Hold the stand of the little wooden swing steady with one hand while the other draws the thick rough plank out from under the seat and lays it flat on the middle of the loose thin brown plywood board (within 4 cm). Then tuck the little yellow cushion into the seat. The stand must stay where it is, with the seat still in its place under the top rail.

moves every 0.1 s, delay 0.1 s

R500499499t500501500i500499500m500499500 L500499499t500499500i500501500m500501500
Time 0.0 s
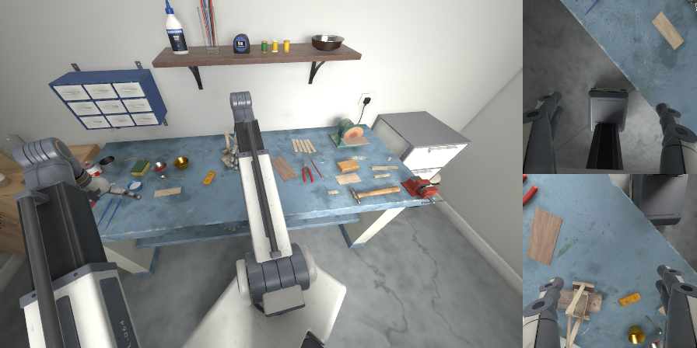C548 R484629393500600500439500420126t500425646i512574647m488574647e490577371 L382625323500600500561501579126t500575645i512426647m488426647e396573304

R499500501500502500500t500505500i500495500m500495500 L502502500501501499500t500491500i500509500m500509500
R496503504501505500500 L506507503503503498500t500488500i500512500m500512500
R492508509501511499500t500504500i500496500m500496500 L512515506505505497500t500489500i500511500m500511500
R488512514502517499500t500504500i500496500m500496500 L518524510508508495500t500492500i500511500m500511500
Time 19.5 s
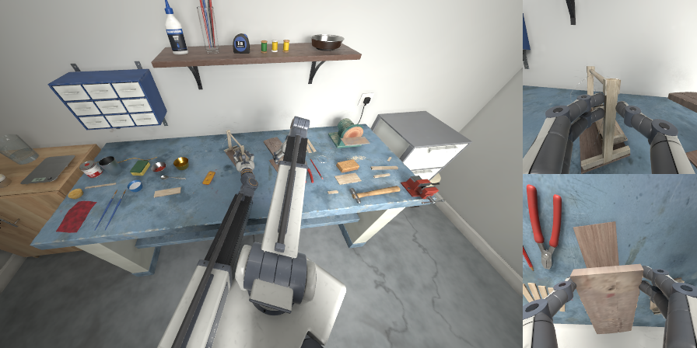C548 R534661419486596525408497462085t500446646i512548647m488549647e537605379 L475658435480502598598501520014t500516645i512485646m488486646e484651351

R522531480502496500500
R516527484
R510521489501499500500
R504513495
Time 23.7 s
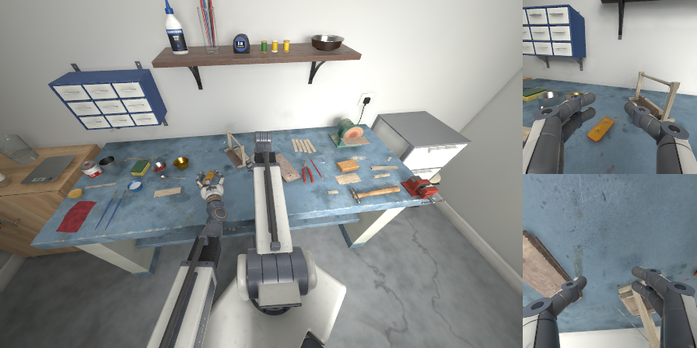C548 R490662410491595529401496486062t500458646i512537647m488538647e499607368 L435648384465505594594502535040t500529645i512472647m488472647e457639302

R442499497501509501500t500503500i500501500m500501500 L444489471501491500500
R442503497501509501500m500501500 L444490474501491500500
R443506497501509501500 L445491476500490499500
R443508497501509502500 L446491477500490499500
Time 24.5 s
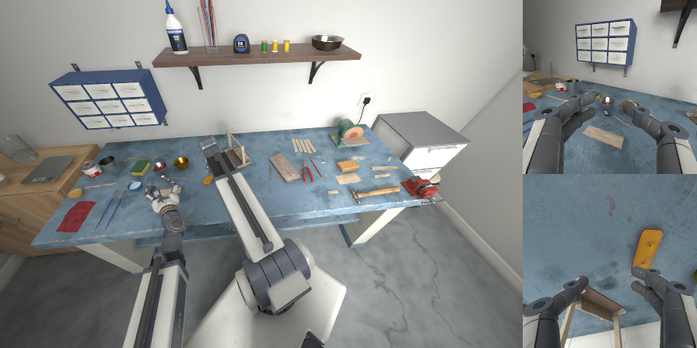C548 R442668409498595533401494513059t500461646i512538647m488538647e456611368 L394641365445504583583500555040t500529645i512472647m488472647e435634290

R460514497500506502500 L492498496
R472515498500504501500 L498498498
R485513499
R494510499
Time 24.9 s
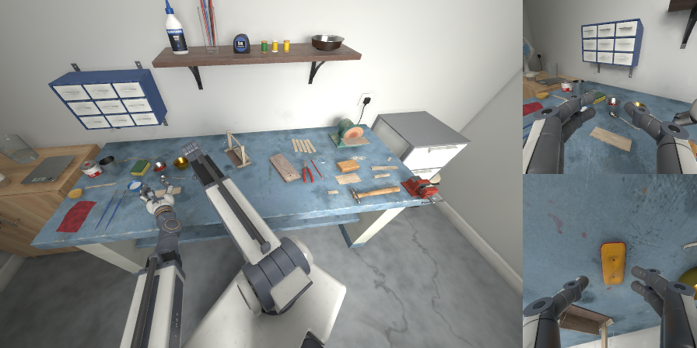C548 R428675408500594533402493520059t500461646i512538647m488538647e444617368 L392641364443504582582500557040t500529645i512472647m488472647e434633290

R499505499
hold
hold
R501498499500501500500
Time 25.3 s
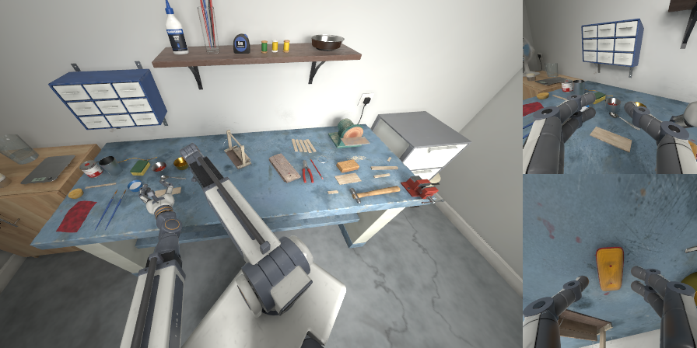C548 R428676408499594533402493519059t500461646i512538647m488538647e444618368 L392641364443504582582500557040t500529645i512472647m488472647e434633290

hold
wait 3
R501499500
L501499500
hold
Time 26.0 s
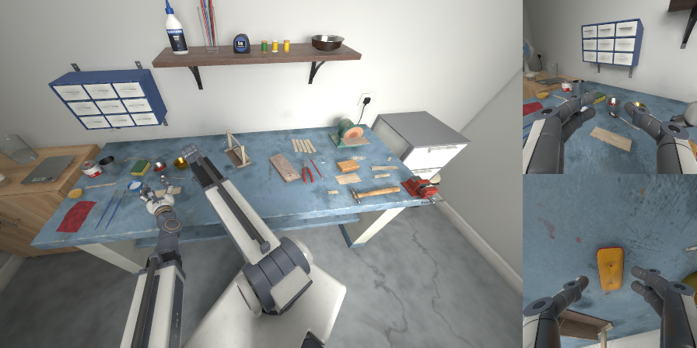C548 R428676408500594533402493520059t500461646i512538647m488538647e444618368 L392641364443504582582500557040t500529645i512472647m488472647e434634290

R500499499
hold
hold
R500500500t500502500i500498500m500499500
R500501501
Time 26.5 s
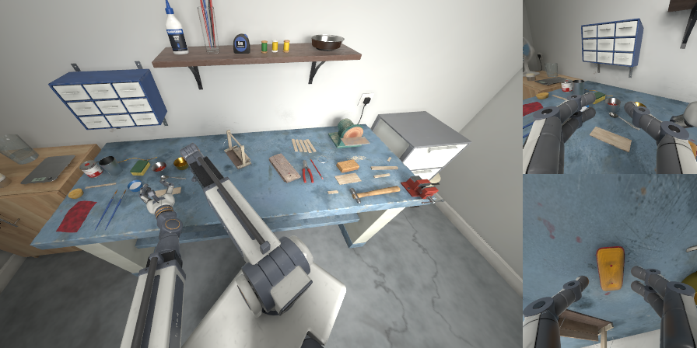C548 R428677408500594533402493520059t500462646i512537647m488538647e444618369 L392641364443504582582500557040t500529645i512472647m488472647e434634290

R500502502
R499503503m500499500
R499504503m500499500
R499503502499501500500
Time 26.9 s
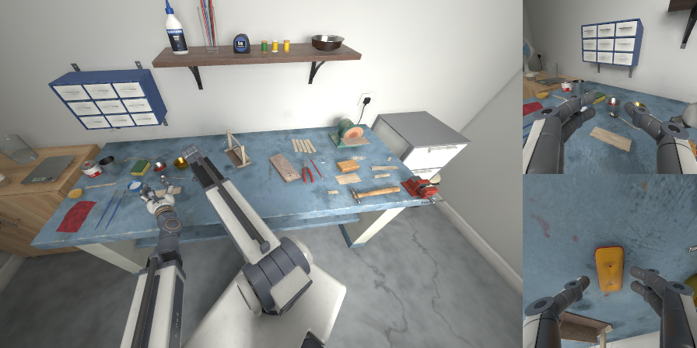C548 R428679409500594533402493520056t500463646i512536647m488537647e444620370 L392641364443504582582500557040t500529645i512472647m488472647e434634290

R499503501
R500503501
R500504500
R500504499
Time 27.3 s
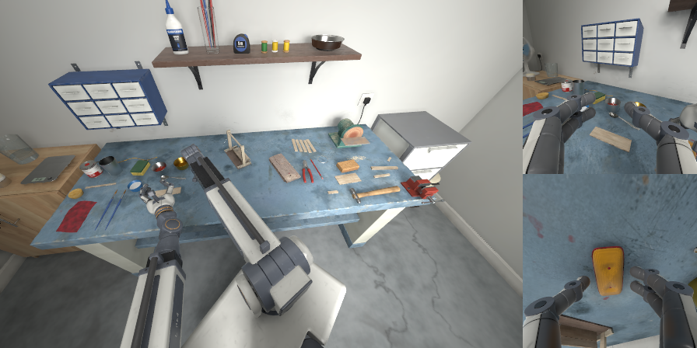C548 R428681410500595532403493521056t500463646i512536647m488537647e443621371 L392641364443504582582500557040t500529645i512472647m488472647e434634290

R500504499
R501504499
R501505499
R500499499
